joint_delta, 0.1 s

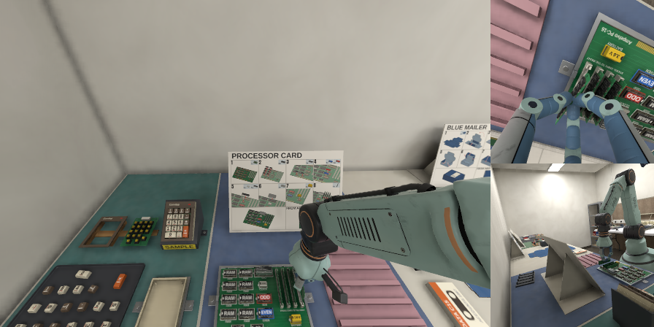R joints -9 -4 132 -4 41 -71, 300 43 57, 1 -1 -100, 14 99 -1, 0, tips 0 -8 146, 5 5 146, -5 5 145. Torso joints 154. Base. Camera 71 207 600, 83 -3 -56, -4 -100 0

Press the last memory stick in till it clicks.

R482486520476479479530t500526482i472481473m528482474 B500500500
